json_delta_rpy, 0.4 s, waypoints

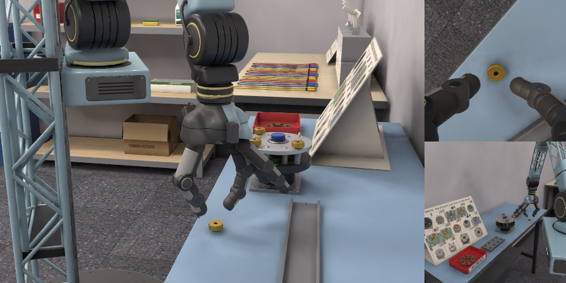R 229 -549 57, 0 0 -100, 96 27 0, 34, tips 0 -30 176, 30 125 157, 0 28 178, -30 125 157. Camera 21 -1410 426, 22 93 -28, 97 -23 0

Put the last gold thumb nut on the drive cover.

{"arm": {"position": {"x": 1.1, "y": -0.3, "z": -33.8}, "rotation": {"roll": -0.1, "pitch": 0.0, "yaw": 0.0}, "grip": 0.23, "thumb": {"thumb_x": 0.0, "thumb_y": 0.1, "thumb_z": 0.1}, "index": {"index_x": 0.0, "index_y": -0.6, "index_z": -0.1}, "middle": {"middle_x": 0.0, "middle_y": 0.7, "middle_z": 0.0}, "ring": {"ring_x": 0.0, "ring_y": 0.6, "ring_z": -0.6}}}
